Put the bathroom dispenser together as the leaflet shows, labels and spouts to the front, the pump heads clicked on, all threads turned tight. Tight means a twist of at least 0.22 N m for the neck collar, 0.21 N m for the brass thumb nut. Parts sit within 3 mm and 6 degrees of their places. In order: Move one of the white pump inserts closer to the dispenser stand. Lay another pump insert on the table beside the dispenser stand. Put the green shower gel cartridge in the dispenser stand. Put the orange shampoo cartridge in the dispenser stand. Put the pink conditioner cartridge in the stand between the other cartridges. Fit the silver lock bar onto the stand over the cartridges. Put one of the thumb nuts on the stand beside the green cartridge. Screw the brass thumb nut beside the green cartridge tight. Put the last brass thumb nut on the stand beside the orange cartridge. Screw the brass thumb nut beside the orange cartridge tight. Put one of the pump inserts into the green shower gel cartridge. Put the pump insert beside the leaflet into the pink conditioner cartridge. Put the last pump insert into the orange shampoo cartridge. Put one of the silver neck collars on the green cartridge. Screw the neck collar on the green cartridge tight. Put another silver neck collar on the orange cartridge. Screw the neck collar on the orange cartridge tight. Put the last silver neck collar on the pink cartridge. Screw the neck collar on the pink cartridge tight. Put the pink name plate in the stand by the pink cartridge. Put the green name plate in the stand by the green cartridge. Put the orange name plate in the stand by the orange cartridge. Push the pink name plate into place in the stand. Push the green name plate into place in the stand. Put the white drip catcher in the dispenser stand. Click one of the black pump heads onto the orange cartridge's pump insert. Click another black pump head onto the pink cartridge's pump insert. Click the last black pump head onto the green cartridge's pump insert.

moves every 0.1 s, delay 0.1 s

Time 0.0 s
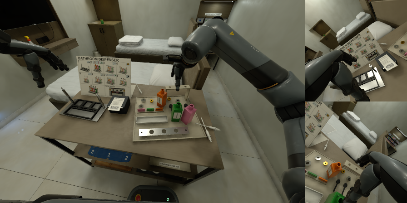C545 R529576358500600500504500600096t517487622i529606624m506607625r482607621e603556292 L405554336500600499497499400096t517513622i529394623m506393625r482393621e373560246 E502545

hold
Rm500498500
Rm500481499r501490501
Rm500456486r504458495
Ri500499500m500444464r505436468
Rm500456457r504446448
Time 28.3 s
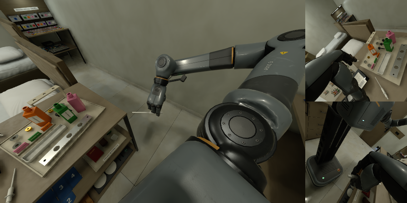C548 R506604323501600495457496410000t517533623i524556625m506545564r486543556e589531318 L359553250500600499562499421096t517513622i529394623m506393625r482393621e392559161 E462548

L501499499 B500501521
R501499498 B499501528
L501499498 B499501535
R499500500500499500500 B500501542
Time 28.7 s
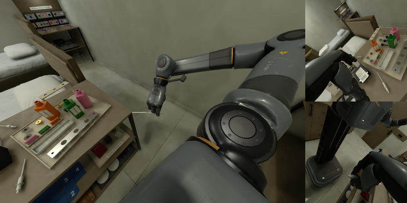C548 R506604323501600494457495410000t517533623i524556625m506545564r486543556e590531317 L359553250500600499562499421096t517513622i529394623m506393625r482393621e391559162 E462548

L498501499 B500501547
B500501552
B499501557
R500499499 B499501563
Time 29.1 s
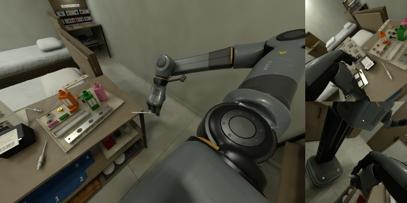C548 R506605323501600494458495409000t517533623i524556625m506545564r486543556e591531317 L359553249500600499562499421096t517513622i529394623m506393625r482393621e391559163 E462548

B499501568
B499501573
B499501575
L500500499 B499501578
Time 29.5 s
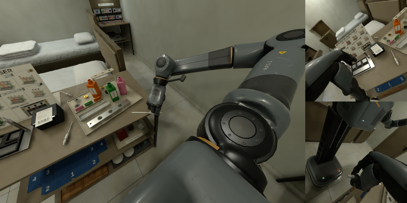C548 R506604323501600494458495409000t517533623i524556625m506545564r486543556e591531316 L359553249500600499562499421096t517513622i529394623m506393625r482393621e390559164 E462548

B499501581
Rt504516495 B499501583
B499501584
B499501584
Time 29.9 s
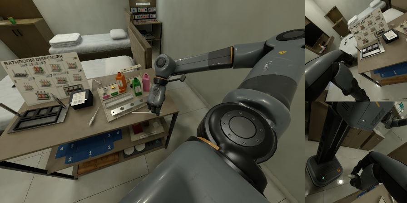C548 R506604323501600494458495409000t517533623i524556625m506545564r486543556e591531316 L359553249500600499562499421096t517513622i529394623m506393625r482393621e390559164 E462548

B499501584
B498501583
B498501582
B498501581
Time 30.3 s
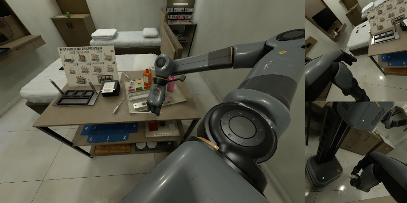C548 R506604323501600494458495409000t517533623i524556625m506545564r486543556e591531316 L359553249501600499562499421096t517513622i529394623m506393625r482393621e390559164 E462548

B499501578
B499501574
B499501570
B498501566
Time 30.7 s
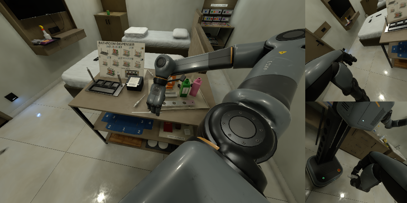C548 R506604323501600494458495409000t517533623i524556625m506545564r486543556e591531317 L359553249501600499562499421096t517513622i529394623m506393625r482393621e391559164 E462548

B498501562
L501499500 B498501558
B499501552
B499501545
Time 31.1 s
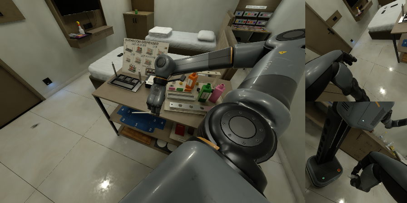C548 R506604323501600494458495409000t517533623i524556625m506545564r486543556e590531317 L359553249500600499562499421096t517513622i529394623m506393625r482393621e391559163 E462548

L500500501 B499501538
R501500500 L501500501 B499502532
B499502526
B499502519
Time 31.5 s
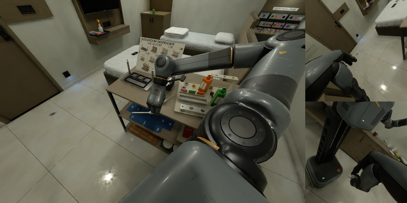C548 R506604323501600494458495409000t517533623i524556625m506545564r486543556e589531318 L359553250500600499562499421096t517513622i529394623m506393625r482393621e391559162 E462548

L500500501 B499502512
R501500500 B499502506
B502502501
B509502500
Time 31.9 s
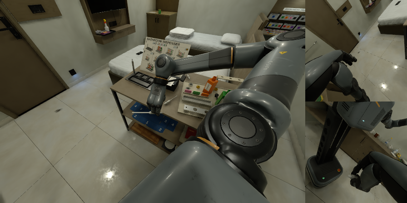C548 R507604323501600494458495409000t517533623i524556625m506545564r486543556e589531319 L359553250500600499562499421096t517513622i529394623m506393625r482393621e392559161 E462548

B518502498
B527501493
B536501486
L499501503 B543500485
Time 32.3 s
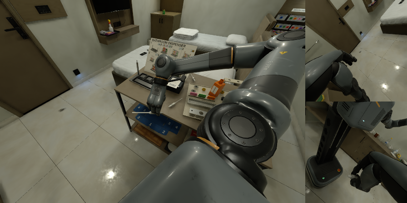C548 R506604323501600495458496409000t517533623i524556625m506545564r486543556e590531318 L359553250500600499562499421096t517513622i529394623m506393625r482393621e393559160 E462548

R500501502 B549499485
B554499486
Rt503516495 B559498489
B564498490
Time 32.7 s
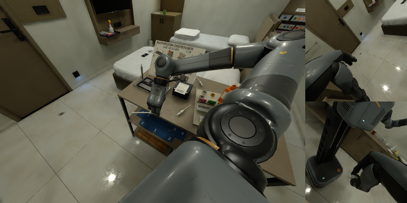C548 R506604323501600495458495409000t517533623i524556625m506545564r486543556e590531316 L359553250500600499562499421096t517513622i529394623m506393625r482393621e393559158 E462548

B567498491
B569497494
B569497495
B568497497
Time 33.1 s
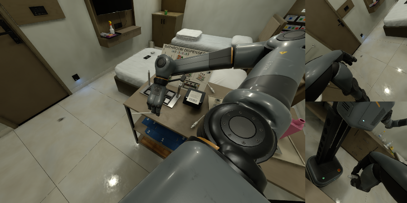C548 R507604323501600494458495409000t516534623i524556625m506545564r486543556e591531316 L359553250500600499562499421096t517513622i529394623m506393625r482393621e395559157 E462548

B566498500
B564498501
B560498502
B555498502
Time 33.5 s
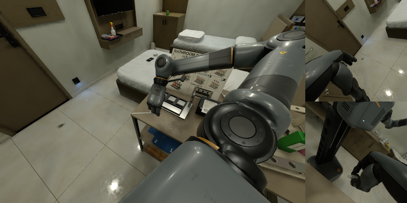C548 R507604323501600494458495409000t516534623i524556625m506545564r486543556e591531316 L359553250501600499562499421096t517513622i529394623m506393625r482393621e394559158 E462548

B550498503
B544498504
B536498505
B528499505
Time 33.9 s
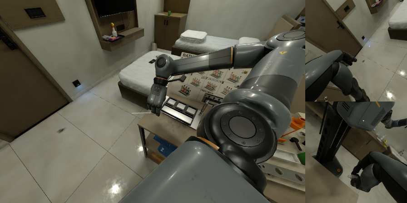C548 R507605323501600494458495409000t516534623i524556625m506545564r486543556e590531317 L359553250501600499562499421096t517513622i529394623m506393625r482393621e393559159 E462548

B520499505
B511499504
hold
B499499498
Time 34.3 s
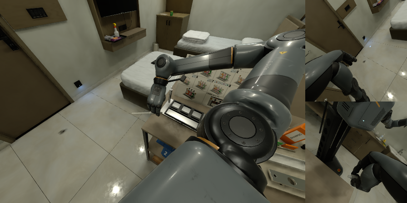C548 R507605323501600494458495409000t516534623i524556625m506545564r486543556e589531318 L359553250501600499562499421096t517513622i529394623m506393625r482393621e392559160 E462548

B499499493
B500499489
B500499486
B499499485
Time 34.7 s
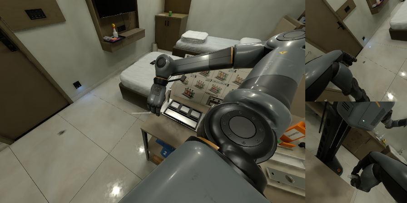C548 R506604323501600495458495409000t516534623i524556625m506545564r486543556e588531319 L359553250500600499562499421096t517513622i529394623m506393625r482393621e392559160 E462548

B499499485
B499499484
B499499484
B499499483
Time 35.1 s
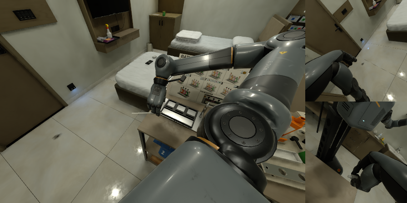C548 R506604323501600495458495409000t516534623i524556625m506545564r486543556e588531319 L359553250500600499562499421096t517513622i529394623m506393625r482393621e392559160 E462548

B499499483
B499499484
B499499486
B499499487
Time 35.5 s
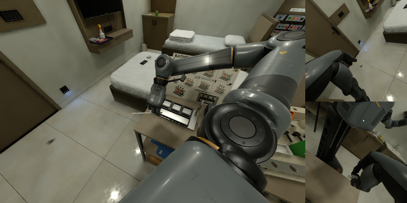C548 R506604323501600494458495409000t516534623i524556625m506545564r486543556e588531319 L359553250500600499562499421096t517513622i529394623m506393625r482393621e392559160 E462548

B499499489
B500499491
Rt505516495 B500499494
B500499497
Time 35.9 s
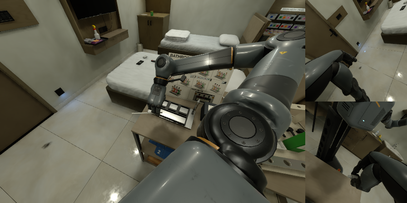C548 R506604323501600494458495409000t516534623i524556625m506545564r486543556e588531319 L359553250500600499562499421096t517513622i529394623m506393625r482393621e392559160 E462548

hold
hold
B500500500
hold
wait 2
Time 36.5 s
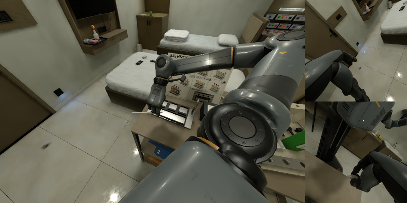C548 R507604323501600494458495409000t516533623i524556625m506545564r486543556e588531319 L359553250500600499562499421096t517513622i529394623m506393625r482393621e392559161 E462548

hold
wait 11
B494500500
B482500500
B473500498
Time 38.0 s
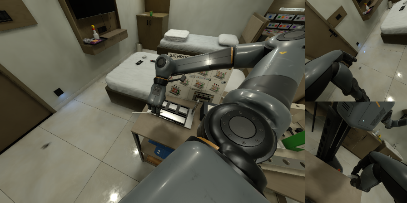C548 R507605323501600494458495409000t516533623i524556625m506545564r486543556e589531318 L359553250501600499562499421096t517513622i529394623m506393625r482393621e392559160 E462548

B474500493
B485501491
B496501487
B501501481
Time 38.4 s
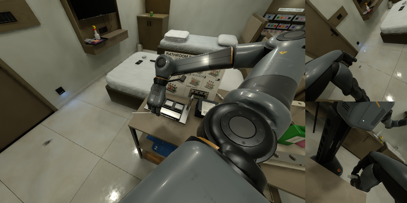C547 R506604324501600495458496409000t516533623i524556625m506545564r486543556e587531321 L359552250500600500562500421096t517513622i529394623m506393625r482393621e390559163 E462548

L496503506 B501501472
B500501460
R504498497 B500501448
L503498499 B500501438
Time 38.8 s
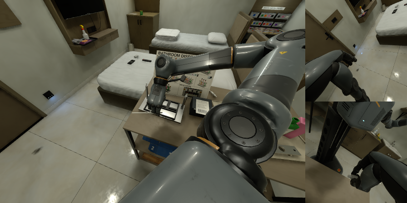C548 R507604323501600494458495409000t516533623i524556625m506545564r486543556e589531318 L359554250501600499562499421096t517513622i529394623m506393625r482393621e393559161 E462548

L500501503 B500500431
R500501501 B500500427
L500500501 B499500425
B499500426
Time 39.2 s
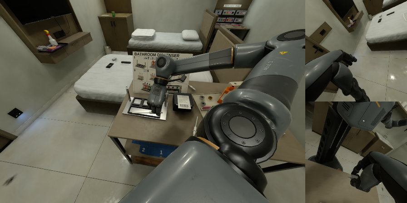C548 R507604323501600494458495409000t516533623i524556625m506545564r486543556e589531318 L359554250501600499562499421096t517513622i529394623m506393625r482393621e392558160 E462548

B499500429
B500500435
B500500443
R498500500 L499500499 B500500454
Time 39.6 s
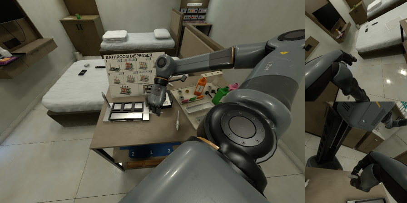C548 R507604323501600494458495409000t516533623i524556625m506545564r486543556e589531318 L359553251500600499562499421096t517513622i529394623m506393625r482393621e391558161 E462548

B500500465
B500500478
L499500498 B499500491
R499500500
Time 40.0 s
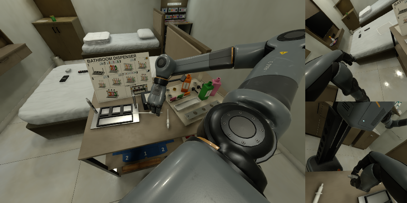C548 R507604323501600494458495409000t516533623i524556625m506545564r486543556e588531318 L359553250500600499562499421096t517513622i529394623m506393625r482393621e391558161 E462548

hold
L500500499
hold
hold
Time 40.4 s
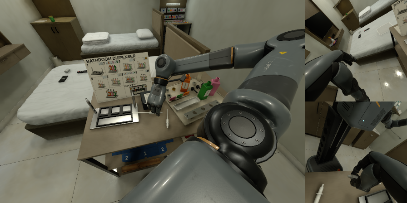C548 R507604323501600494458495409000t516533623i524556625m506545564r486543556e589531319 L359553250500600499562499421096t517513622i529394623m506393625r482393621e392559161 E462548

hold
hold
R499509499
R498520499
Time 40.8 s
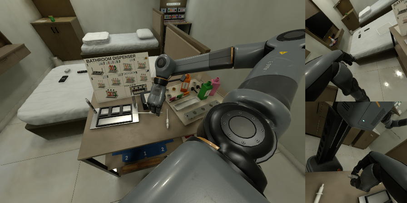C548 R507605323501600495458495409000t516533623i524556625m506545564r486543556e589531319 L359553250500600499562499421096t517513622i529394623m506393625r482393621e392559161 E462548

R497530500
R497536500
R497540499
R496540498500500499500
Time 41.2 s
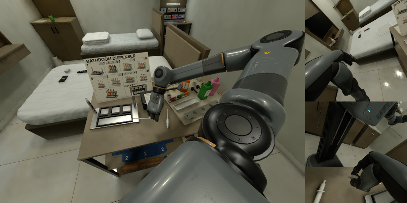C548 R505619323501600494458495409000t516533623i524556625m506545564r486543556e585533323 L359553250500600499562499421096t517513622i529394623m506393625r482393621e392559161 E462548

R497537499
R497532499
R498523499
R499515500
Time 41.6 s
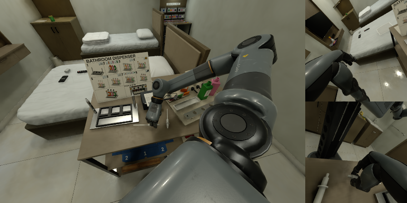C548 R504635322502600494458495409000t516533623i524556625m506545564r486543556e578537330 L359553250500600499562499421096t517513622i529394623m506393625r482393621e392559161 E462548

R500510500
R500508500
R500505500
hold
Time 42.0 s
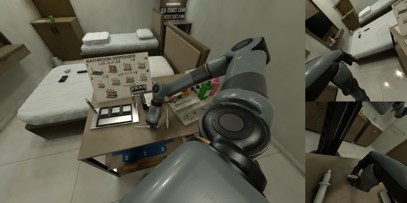C548 R504639322502600494458495409000t516533623i524556625m506545564r486543556e576539332 L359553250500600499562499421096t517513622i529394623m506393625r482393621e392559161 E462548

hold
Rt503512497i499488495
Rt501504499i500496499
Rt500499500i500501500
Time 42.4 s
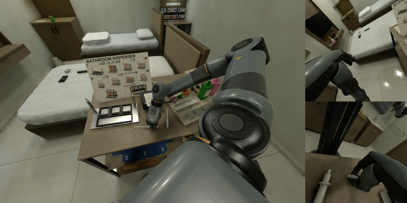C548 R504639322502600494458496409001t516533623i524556625m506545564r486543556e576539332 L359553250500600499562499421096t517513622i529394623m506393625r482393621e392559161 E462548

Rt500499500i500501500
Rt500498500i500502500
Rt500498500i500502500
Rt501494500i501507500m500500502r500499502
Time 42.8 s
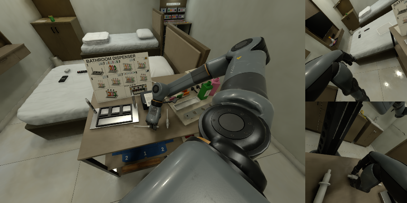C548 R504639322502600494458496409004t516531624i524558625m506545564r486543556e576539332 L359553250500600499562499421096t517513622i529394623m506393625r482393621e392559161 E462548

Ri501507500m500499505r500499505
Rt501497500m500500506r500497506
Rm500500506r500498507
Rt500501500m500500506r500499505
